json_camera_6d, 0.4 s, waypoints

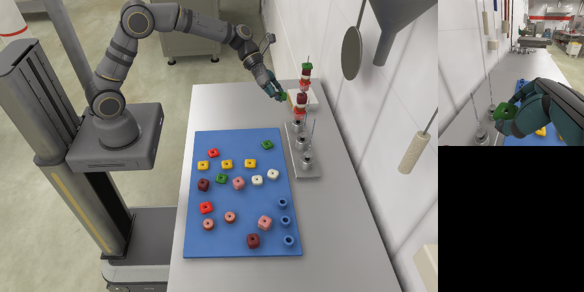R 190 -163 947, 72 57 40, -18 71 -68, 18, tips 14 21 104, 12 66 105, 6 37 56. Base. Camera 794, -7 -70 -71
{"arm": {"position": [0.190, -0.163, 0.947], "rotation": [0.673, -0.414, -0.613, -0.184, 0.708, -0.682], "gripper": 0.018, "thumb": [0.014, 0.021, 0.104], "index": [0.012, 0.066, 0.105], "middle": [0.006, 0.037, 0.056]}, "base": [0.000, 0.000, 0.000]}

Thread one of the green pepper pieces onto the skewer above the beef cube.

{"arm": {"position": [0.228, -0.224, 0.966], "rotation": [0.682, -0.505, -0.529, -0.013, 0.715, -0.699], "gripper": 0.003, "thumb": [0.015, 0.030, 0.102], "index": [0.013, 0.056, 0.104], "middle": [0.006, 0.037, 0.054]}, "base": [0.000, 0.000, 0.000]}
